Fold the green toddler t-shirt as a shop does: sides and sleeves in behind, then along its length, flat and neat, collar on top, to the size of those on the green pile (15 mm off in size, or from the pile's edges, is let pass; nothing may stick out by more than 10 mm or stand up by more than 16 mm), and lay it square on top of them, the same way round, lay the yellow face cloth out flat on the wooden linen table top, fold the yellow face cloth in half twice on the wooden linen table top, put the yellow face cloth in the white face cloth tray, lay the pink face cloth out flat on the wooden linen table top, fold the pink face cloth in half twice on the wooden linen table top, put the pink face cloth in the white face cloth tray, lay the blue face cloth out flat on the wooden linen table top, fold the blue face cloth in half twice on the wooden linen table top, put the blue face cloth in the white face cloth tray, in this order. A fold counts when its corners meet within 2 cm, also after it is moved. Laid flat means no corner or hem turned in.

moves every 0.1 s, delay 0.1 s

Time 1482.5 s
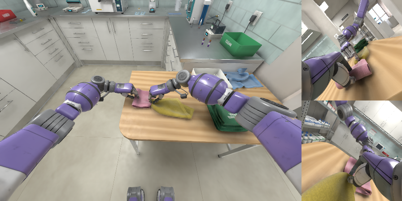C551 R497617342474597500403474500000t516539623i517556625m507545563r490543556e575563287 L471618352553585509415553503000t515463623i516441625m506455562r490457555e417573282 E500552

L501500500
L501499500
L502498500t501493498i501509497m500500502r500501502
L502498500t501501500i500501499m500501507r500502506
L502498500t500506501i499496500m500501510r500504507
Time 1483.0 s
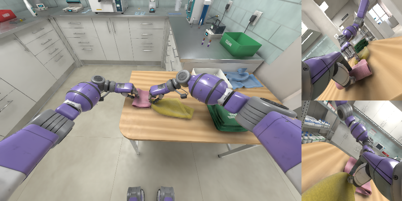C551 R497617342474597500403474500000t516539623i517556625m507545563r490543556e575563287 L472618352553585509415553503000t515463623i516441625m506455563r490458557e416573282 E500552

L502499500t500507501r500502507
L502499500t500510501i499493500m500500505r500500505
L502498500t500506501i499496500
L500498500t501506500i500495500m500500502
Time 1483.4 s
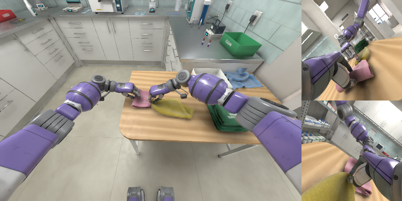C551 R497617342474597500403474500000t516539623i517556625m507545563r490543556e575563287 L473617352553584509415553503012t515472624i515435625m507456573r490460565e416573282 E500552

L497498500t500502500i500498500
L496498500t500504500i500495500
L497498500t500502500i500497500
L497498500t500505500i500494500
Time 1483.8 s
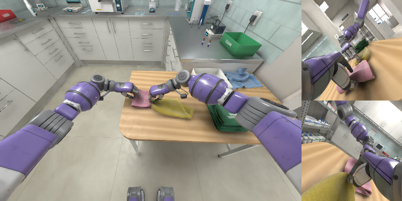C551 R497617342474597500403474500000t516539623i517556625m507545563r490543556e575563287 L472616351553585509415553503018t515477625i515430625m507456575r490460566e416573282 E500552

L497496500i500496500
L496491499499500501500
L497486499499501503500
L497484498498501505500
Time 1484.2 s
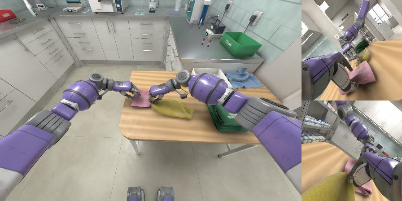C551 R497617342474597500403474500000t516539623i517556625m507545563r490543556e575563287 L470614351552585508415552503025t515480624i515426625m507456575r490460566e414572281 E500552

L497483498498501505500
L497483498498501505500e488490501
L497484498499501504500e489489502
L499489499
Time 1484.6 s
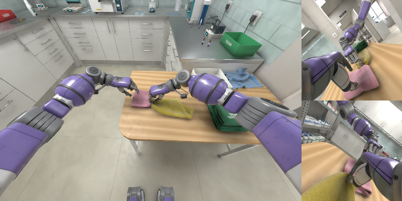C551 R497617342474597500403474500000t516539623i517556625m507545563r490543556e575563287 L469607350546589505411546503025t515481624i515426625m507456575r490460566e410569281 E500552

L500495500500500501500
hold
L500500500
R500500500 L499500498
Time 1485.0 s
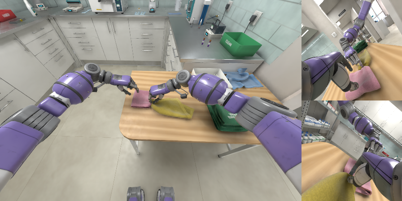C551 R497617342474597500403474500000t516539623i517556625m507545563r490543556e575563287 L469605350544590505410544503025t515481624i515426625m507456575r490460566e408567282 E500552

R499496501 L498499489499501499500
R499491502 L496497480
R498488502500500501500 L495496475499501499500
R498488502 L495495474498501498500
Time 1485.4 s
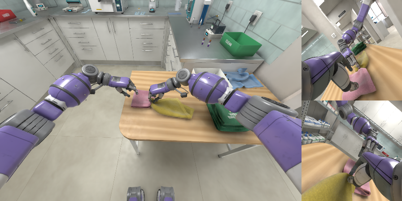C551 R497614343474596500404474500000t515539623i517556625m507545563r490543556e576562287 L467604343545589504411545504025t515481624i515426625m507456575r490460566e403568277 E500552

R498489503500500501500 L496495475
R498488504500500501500e501493504 L496497474498501498500
R497488505e499493505 L501500473498500497500
R496488506500500501500e496494505 L506503472498500496500
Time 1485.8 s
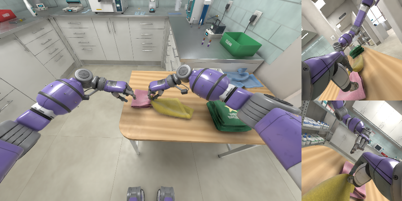C551 R496610344472596500404472500000t515539623i517556625m507545563r490543556e576560288 L466602334547588502412547503025t515481624i515426625m507456575r490460566e398569271 E500552

R494487508500500502500e494495505 L509505472498500495500
R494488508500500502500 L509505472499499495500
R495489508500500502500 L509506471498499495500
R495488508 L508504474498499495500
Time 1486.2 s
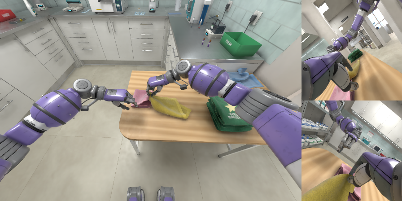C551 R494605347470596500404470500000t515539623i517556625m507545563r490543556e574558290 L470604322553585501415553501025t515481624i515426625m507456575r490460566e393572262 E500552

R497492505500500501500 L506504484
L502502494
R500501500
L500500500
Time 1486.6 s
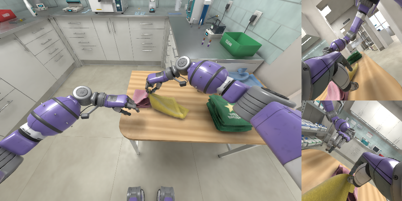C551 R493602349469595500405469500000t515539623i517556625m507545563r490543556e572557292 L472605317556583500417556500025t515481624i515426625m507456575r490460566e391574256 E500552

hold
hold
R503506496500500499500
R505511492500500498500
R507514490500500498500
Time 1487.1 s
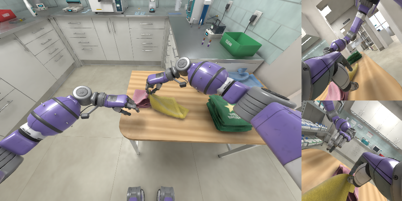C551 R494604347470595500405470500000t515539623i517556625m507545563r490543556e572558291 L472605317556583499417556500025t515481624i515426625m507456575r490460566e391574256 E500552

R507514491500500498500
R505513494500500498500
R502511496
R501510497500500499500
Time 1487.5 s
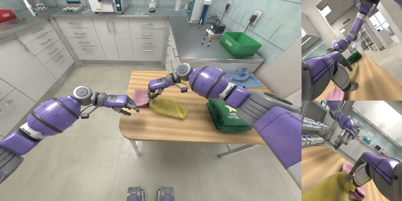C551 R496610344473596500404473500000t515539623i517556625m507545563r490543556e575560289 L472605317556583499417556500025t515481624i515426625m507456575r490460566e391574256 E500552

R501510497
R501510498500500499500
R500509498i502488496
R500506499t500507498i501491497m500500502r500499502
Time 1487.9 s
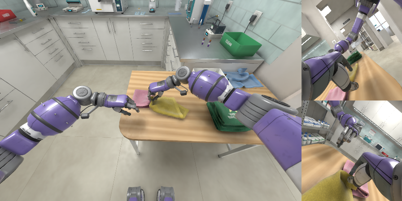C551 R496614343474597500403474500000t516539623i517556625m507545563r490543556e575561288 L472605317556583499417556500025t515481624i515426625m507456575r490460566e391574256 E500552

Rt500499500i500500499m500498506r500498506
Rt500493501i499507501m500497508r500499507
Rt500492501i499507501m499499508r500500507
Rt500492501i499507501r500499505
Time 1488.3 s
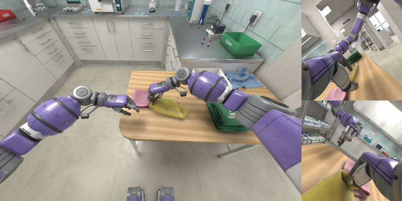C551 R496615343474597500403474500001t515535624i516560625m507543569r490541562e575562288 L472605317556583499417556500025t515481624i515426625m507456575r490460566e391574256 E500552

Rt500497500i499504500m500501503
Ri499503500m500500502
Rt500498500i499504500
Rt500496500i499506500
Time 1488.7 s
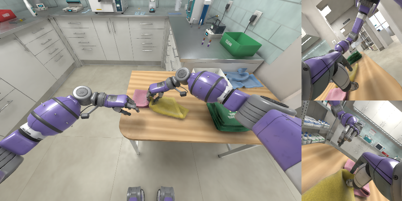C551 R496615343474597500403474500009t515530624i515565625m506543574r490540566e575562288 L472605317556583499417556500025t515481624i515426625m507456575r490460566e391574256 E500552

hold
Ri500501500
R500498500t500498500i501500500
R500492500i500499500
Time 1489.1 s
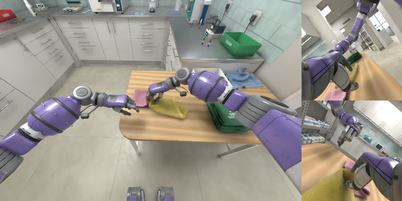C551 R496615343474597500403474500015t515526624i515569625m506543574r490540566e575562288 L472605317556583499417556500025t515481624i515426625m507456575r490460566e391574256 E500552

R501485500500501500500t500497500i500501500
R502481500500502500500t500498500e509488502
R502480500t500497500i500503500 Le498497501
R502480500500502500500i500502500
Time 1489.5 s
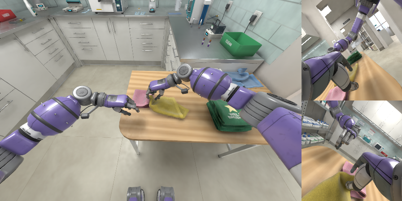C551 R497609343474597501403474502017t515524624i515569625m506543574r490540566e577560288 L472605317556583499417556500025t515481624i515426625m507456575r490460566e391574256 E500552

R501482499t500499500
R501489499
R501496500
hold
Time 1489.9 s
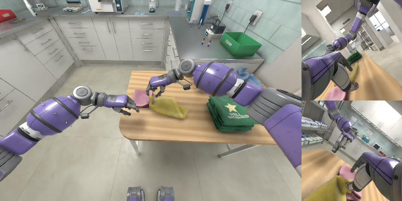C551 R497603343474597501404474503020t515522624i515571625m506543574r490540566e580556288 L472605317556583499417556500025t515481624i515426625m507456575r490460566e391573256 E500552

hold
R505493497500503500500 L504498497500498502500
R512485495500507499500 L508495494500495504500i500501500
R519479493500510499500 L511493492499493506500
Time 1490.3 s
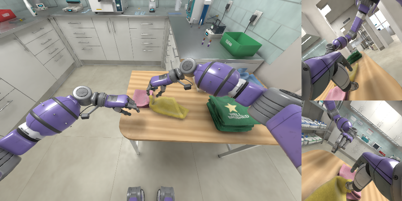C551 R499601342474597502404474506020t515522624i515571625m506543574r490540566e581556288 L473605316554584500416554498025t515481624i515426625m507456575r490460566e390573256 E500552

R522477492499511500500 L512492491498492507500t500499500
R525475492499512500500 L515492492498491508500
R527474491500513500500t500499500i500501500 L517492492499490509500
R530473490500514500500e531478477 L519492492499489510500i500501500
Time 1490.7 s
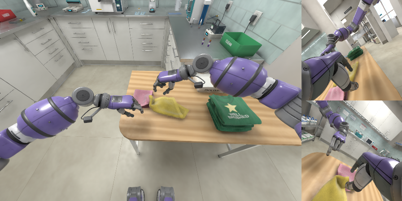C551 R510590339476597506406475524020t515522624i515571625m506543574r490540566e595548279 L479602312543590505411543485024t515480624i515426625m507456575r490460566e386568256 E500552

R533474490500515500500 L521492492498489510500i500499500
R536477490499516499500 L523493493498488510500t500495499i500504499m500500499
R538481489499516499500 L524495494498487511500t500499500i500501500m499500500
R541484489500517499500 L525496495497485510500t500496500i500503500m500500499
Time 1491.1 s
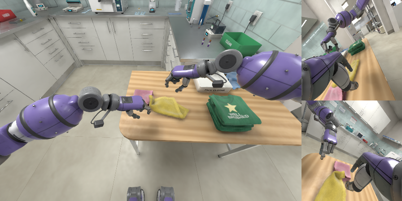C551 R522581335478597510413476542021t515522624i515572625m506543574r490540566e605542271 L486599310530595508409531472020t515478624i515428625m507456574r490460566e387566260 E500552

R543488489500517500500 L526498496497484507500t500501501i500499501m500500501
R546489489500517500500 L528499499496483505500t500501500
R546490488499517500500 L528500501496482504500
R547490488499517500500 L530500504496482504500
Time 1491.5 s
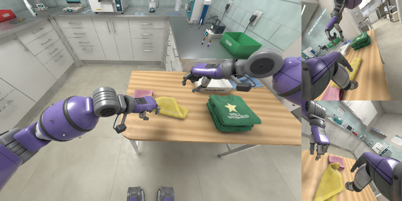C551 R540576331482597516425476562021t515522624i515572625m506543574r490540566e614535255 L497599309518598508415520451021t515478625i515427626m506457575r490460566e397573266 E500552

R547491488500517500500 L530500506497482504500i500501500e544517519
R547493489500516500500 L530500508497482504500
R547494489500516500500 L530501509497483504500
R547495490500515500500 L531503510496484504500
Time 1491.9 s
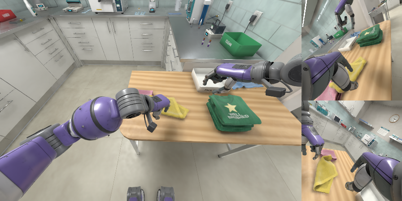C551 R559572326485597519442476578021t515522624i515572625m506543574r490540566e620529238 L509599311511599507430513430021t515478624i515428626m506457575r490460566e415581274 E500552

R545495490500514500500 L530503512497485504500
R545496490499514500500 L530503513497485503500
R541497491500513499500e499493472 L527503513497486503500
R538498492500512499500 L525504512498488503500
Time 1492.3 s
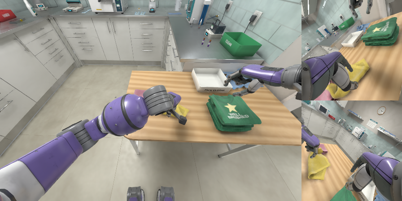C551 R578570322489597522459476588021t515522624i515572625m506543574r490540566e620522223 L520600316505600504446506416021t515478624i515428626m506457575r490460566e435583279 E500552

R536498492500511500500 L524504512498489503500t500499500
R532499493500510500500 L521504511498490502500
R526500494500508500500 L518503510499492501500
R515500497 L510502506500495501500
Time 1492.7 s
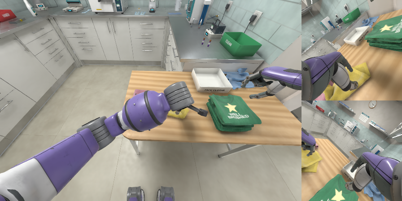C551 R592570319493597523473476593021t515522624i515572625m506543574r490540566e619520214 L530602320501600500459501409020t515478624i515428626m506457575r490460566e449582281 E500552

R506500499500502500500
L500500500500500500500
hold
L501501500i500501500
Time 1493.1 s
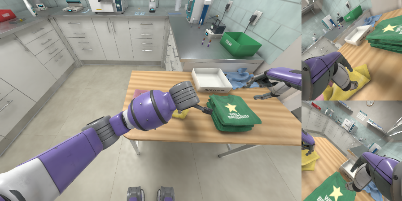C551 R595570319494597524476476594021t515522624i515572625m506543574r490540566e619519213 L531602321500600500462501407020t515477624i515428626m506457575r490460566e453581282 E500552

R500500500 L506504504e503496503
L513507508500501500500m500500499e506491508
L518511511500502500500t500499500i499501500e508487511
L520515513t500498500i499502500e509485511
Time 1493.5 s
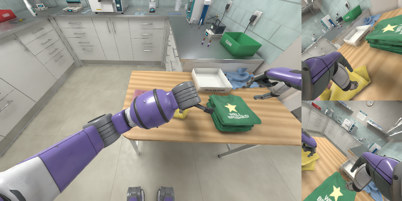C551 R595570318494597523475476594021t515522624i515572625m506543574r490540566e619519213 L536605324500600500461500408020t515477624i515429626m506457574r490460566e455578284 E500552

L519518512500502500500t500496500i500506499e509486510
L516521511t500499500i500502500e508488508
L513523508499501499500e506491506
L509523506500501499500t500501500i500499500e505492505
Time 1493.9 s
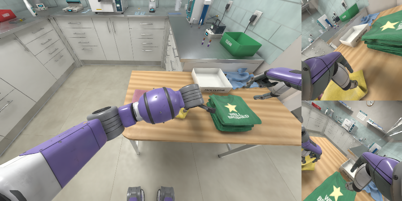C551 R595570319494597524475476594021t515522624i515572625m506543574r490540566e619519213 L543613328500600500459500409016t515475624i515432626m506457574r490460566e459573288 E500552

L506522504t500499500e503494504
L504519502t500499500e502494504
L502511501e501496503
hold
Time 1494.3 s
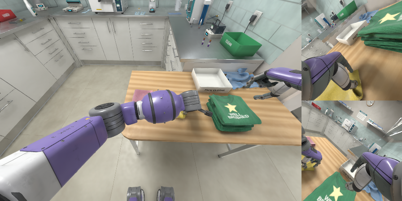C551 R595570319494597524475476594021t515522624i515572625m506543574r490540566e619519213 L544620330500600500459500409016t515475624i515432625m506457574r490460566e460571289 E500552

hold
hold
L500501500
hold
L500502500
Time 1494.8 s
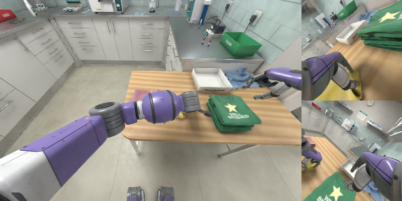C551 R595570319494597524475476594021t515522624i515572625m506543574r490540566e619519213 L545621330500600500459500409016t515475624i515432625m506457574r490460566e460571289 E500552

hold
L500502499
hold
L500502500
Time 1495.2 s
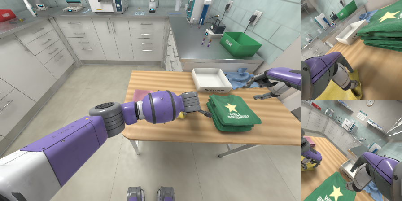C551 R595570319494597524475476594021t515522624i515572625m506543574r490540566e619519213 L545621330501600500458500409015t515474624i515432625m506457574r490460566e460571289 E500552

hold
L500502500t500498500i500503500
Lt501491498i501509498m500500498r500500498
Lt502484496i502515496m500500497r500500497
Lt502485496i502514496m500500497
L500502500t501489497i501510497m500500497r500500497
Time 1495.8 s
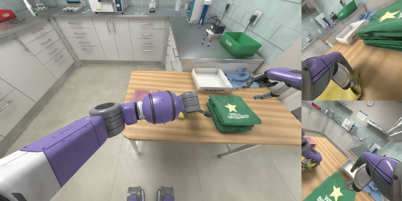C551 R595570319494597524475476594021t515522624i515572625m506543574r490540566e619519213 L545622330500600500459500409004t515467623i516440623m507457572r490460564e460571289 E500552

Lt500494499i500505499m500500497r500500497
L500501500t500496500i500503500m500500497
L499502500t500499500i500501500m500500497r500500497
Li500500501m500500497
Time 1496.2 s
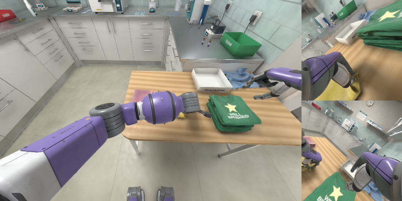C551 R595570319494597524475476594021t515522624i515572625m506543574r490540566e619519213 L545622330501600500458500409000t516462622i516444623m507457568r490460560e460571289 E500552

Lt500501501i500499501r500499498
Lt500502501r500499500
Lt499504501i499496501m500500502r500500503
Lt499505501i499496501m500500504r500501506
Lt499505502i499495502r500501506
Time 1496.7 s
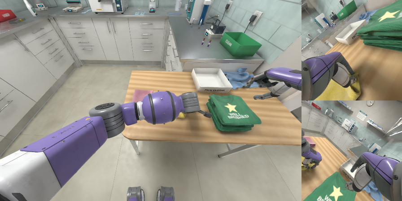C551 R595570319494597524475476594021t515522624i515572625m506543574r490540566e619519213 L545622330501600500458501409000t516463623i516443624m507457567r490459560e460571289 E500552

Lt500501501i500498501m499500507r500500505
Lt501494499i501505499m499500503r500499501
Lt501487496i502512496m500500499r500500497
L500502500t501490497i502510497r500500497
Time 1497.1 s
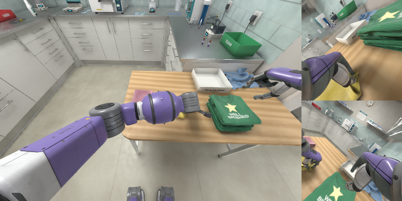C551 R595570319494597524475476594021t515522624i515572625m506543574r490540566e619519213 L545622330501600500458501409000t516462623i517444624m506457572r490459564e460571289 E500552

L500502500t501488496i502512496m500500497r500500497
Li502512495m500500497r500500497
Lt501486495i502513495m500500497
Lm500500497r500500497
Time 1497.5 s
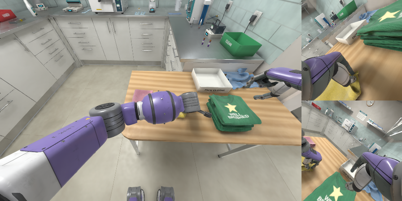C551 R595570319494597524475476594021t515522624i515572625m506543574r490540566e619519213 L545622330501600500459500409000t516462623i517445624m506457568r490460561e460571289 E500552

Lm500500497r500499497
Lm500500497
Lm500499498r500499498
Lm500499498
